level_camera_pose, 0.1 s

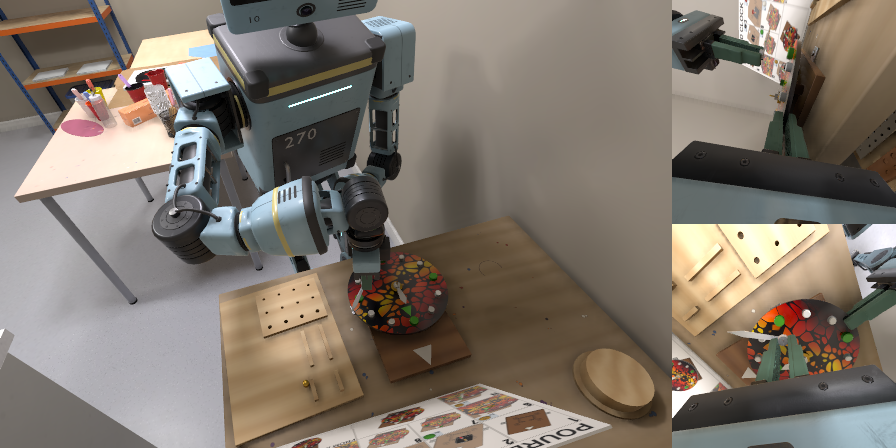R 17 584 438, 0 100 -1, 3 1 100, 12. L 32 651 555, 44 0 -90, -1 100 0, 6. Base. Camera 685, -5 69 72, 100 8 0
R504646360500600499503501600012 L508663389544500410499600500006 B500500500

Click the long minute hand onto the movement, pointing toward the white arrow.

R515646363500600500464501593000 L508663389544500410499600500000
